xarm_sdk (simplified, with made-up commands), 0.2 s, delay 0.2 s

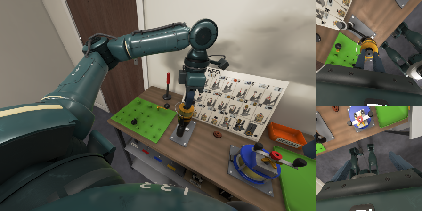R 317 -154 317, 0 0 -100, 0 -100 0, 110. L 417 154 235, 0 -1 -100, -86 -51 1, 23. Base. Head 37 40. Camera 97 51 483, 61 46 -64, 60 -80 0
right.set_servo_cartesian([317.1, -154.1, 317.1, -180.0, 0.0, 0.0])
right.set_gripper_position(850)
left.set_servo_cartesian([416.9, 154.5, 235.0, 179.7, -0.2, -59.6])
left.set_gripper_position(175)
base.move(0.0, 0.0, 0.0)
head.move(37.0, 40.1)

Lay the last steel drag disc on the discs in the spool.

right.set_servo_cartesian([317.1, -154.0, 316.8, -180.0, 0.0, 0.0])
left.set_servo_cartesian([416.9, 154.3, 225.5, 179.7, -0.2, -59.7])
left.set_gripper_position(144)
base.move(-0.1, 0.2, 0.0)
head.move(36.9, 40.1)
